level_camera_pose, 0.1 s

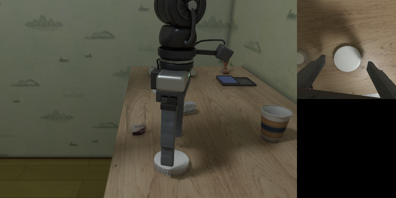R 52 279 453, 0 100 0, -25 0 -97, 102. Camera 329, 0 37 93, 100 -1 0
R513570363500600500475500403102

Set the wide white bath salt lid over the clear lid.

R513570362500600500475500403102
